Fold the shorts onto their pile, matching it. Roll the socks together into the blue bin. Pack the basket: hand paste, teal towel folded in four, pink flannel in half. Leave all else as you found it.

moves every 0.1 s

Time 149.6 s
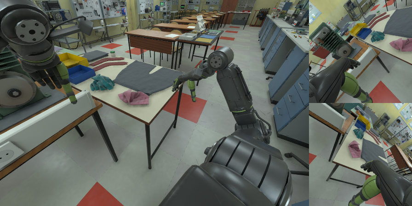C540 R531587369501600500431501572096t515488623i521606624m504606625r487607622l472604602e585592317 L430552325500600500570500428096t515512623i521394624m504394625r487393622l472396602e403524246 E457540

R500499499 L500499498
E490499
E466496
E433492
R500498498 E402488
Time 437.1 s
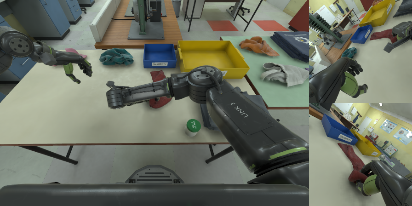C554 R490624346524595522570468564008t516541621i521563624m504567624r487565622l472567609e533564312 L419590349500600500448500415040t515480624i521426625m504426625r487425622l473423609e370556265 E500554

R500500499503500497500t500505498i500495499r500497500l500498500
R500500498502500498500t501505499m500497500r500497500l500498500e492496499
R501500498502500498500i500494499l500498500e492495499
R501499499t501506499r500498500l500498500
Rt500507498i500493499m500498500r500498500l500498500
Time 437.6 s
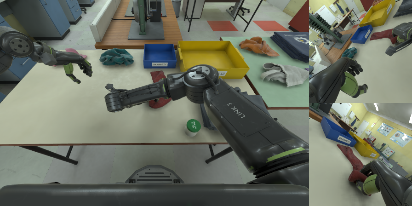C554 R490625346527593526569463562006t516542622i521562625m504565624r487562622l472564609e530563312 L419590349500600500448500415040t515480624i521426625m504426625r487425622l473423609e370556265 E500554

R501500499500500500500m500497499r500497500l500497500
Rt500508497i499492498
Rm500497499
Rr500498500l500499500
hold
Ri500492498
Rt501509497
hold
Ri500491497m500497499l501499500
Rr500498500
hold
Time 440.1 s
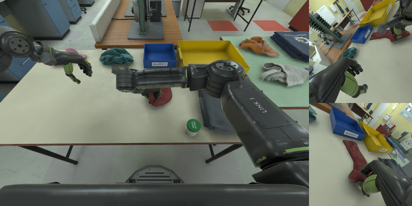C554 R490619346501600501569498573005t516542622i521561625m504562624r487558622l473559609e546560315 L418590349500600500448500415040t515480624i521426625m504426625r487425622l473423609e370556264 E500554

R503494501488497511500e518492502
R503494501487497511500
R503495500487496511500
R503494500488496512500
R504496501488497512500
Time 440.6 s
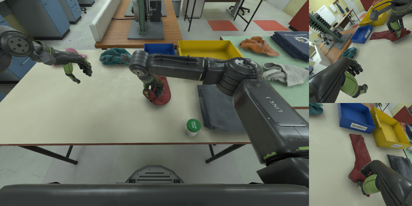C554 R490616346481595477561530573005t516542622i521561625m504562624r487558622l473559609e556559315 L418589349500600500448500415040t515480624i521426625m504426625r487425622l473423609e369556264 E500554

R504497501487497511500
R503498501487496511500
R503498501487496511500
R503499501487496511500
R503501500487496510500
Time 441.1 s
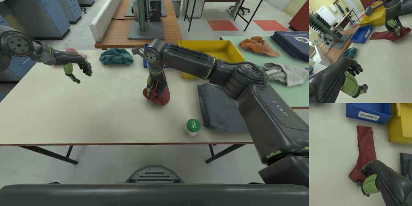C554 R491616346466581452547558566004t516542622i521561625m504562624r487558622l473559609e563563314 L418589349500600500448500415040t515480624i521426625m504426625r487425622l473423609e369556264 E500554

R503501500487497509500
R503501500487497509500
R502501501487496509500
R502502500488496508500
R503502500489497508500
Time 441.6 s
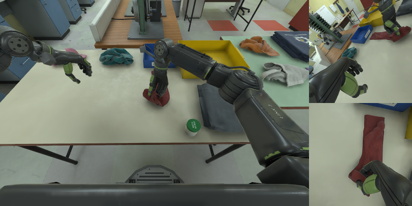C554 R492616346459561432533579552004t516542622i521561625m504562624r487558622l473559609e561568313 L418589349500600500448500415040t515480624i521426625m504426625r487425622l473423609e369556264 E500554

R503502500489497508500
R502503500489497507500
R502502499491498506500
R501501499495499504500
hold
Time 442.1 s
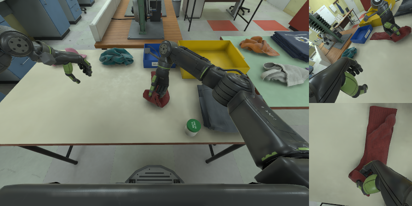C554 R492617346456545423522589539004t516542622i521561625m504562624r487558622l473559609e557571313 L418589349500600500448500415040t515480624i521426625m504426625r487425622l473423609e369556264 E500554

hold
hold
R503499502500499500500
R505499505
R505499506500499499500
R505499505
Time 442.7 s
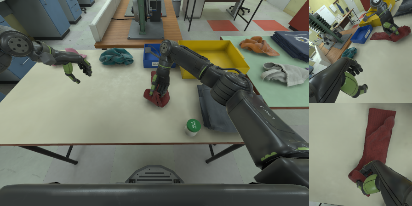C554 R493617348457545422522589540004t516542622i521561625m504562624r487558622l473559609e555570313 L418589349500600500448500415040t515480624i521426625m504426625r487425622l473423609e369556264 E500554

R503499502500499500500
R502499500
hold
hold
R501498499501500500500
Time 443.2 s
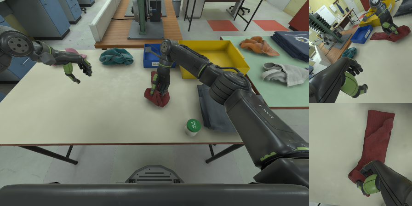C554 R494617348458545422522589540004t516542622i521561625m504562624r487558622l473559609e554569314 L418589349500600500448500415040t515480624i521426625m504426625r487425622l473423609e369556264 E500554

R501498500t500504498i499495498m500499500r500502499l500502500
R501498501501500500500t499494501i500501500m500502501r500505499l500506500
R501498501t499487502i500505500m500504501r500508500l500508500
R501498500501500500500t499487502i500505501l500507500
R502498500t499489502i500504501
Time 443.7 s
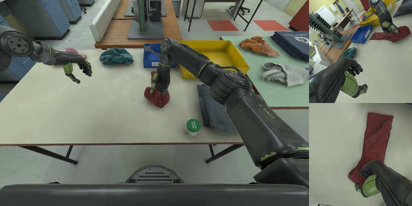C554 R494617349458547422522588541021t515529624i521565625m504566625r487566622l473567609e554569314 L418589349500600500448500415040t515480624i521426625m504426625r487425622l473423609e369556264 E500554

R502498500t500496500
hold
hold
Rt500501500
hold
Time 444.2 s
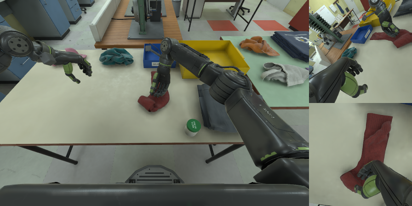C554 R494617350458547422522588541023t515527624i521566626m504566625r487566622l473568609e554568314 L418589349500600500448500415040t515480624i521426625m504426625r487425622l473423609e369556264 E500554

hold
hold
R508498511504500498500
R514497522508499496500t500494500i500505499m500506500r500506500l500506500
R515495522511499495500t500491500i500508499m500508500r500509500l500509500
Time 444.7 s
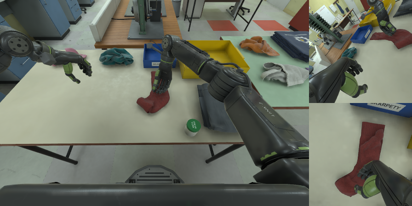C554 R498616356461554426525584548028t515525624i521568625m504569625r487569622l473571609e552566314 L418589349500600500448500415040t515480624i521426625m504426625r487425622l473423609e369556264 E500554

R512493515513498494500t500492500i500507500e506486503
R508489509514498493500l500504500
R505484504515497492500
R504482501516497492500
R504480499516496492500t500495500i500505500m500505500r500505500l500505500
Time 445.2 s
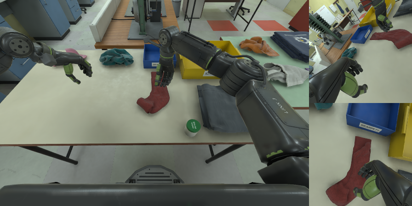C554 R502611361473577442532564570039t515519624i521574626m504574625r487575622l472577609e559560315 L418590349500600500448500415040t515480624i521426625m504426625r487425622l473423609e369556264 E500554

R506482498516494494500t500488500i500512500m500512500r500512500l501510500
R507484497516492495500
R508485496516491496500
R509485495516491496500l500502500
R510486494515491496500l499502500
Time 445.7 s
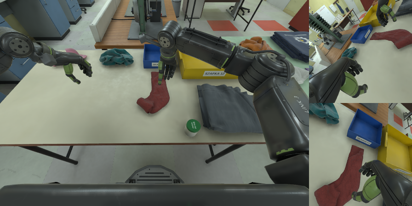C554 R506603360488593466524536590063t515508624i521586626m504586625r487587622l473588609e570555314 L418590349500600500448500415040t515480624i521426625m504426625r487425622l473423609e369556264 E500554

R511487493514491496500
R512488492513491496500e520492494
R512489492513491497500e520490494
R511490492512492497500e519492493
R511492492510494497500e515496494
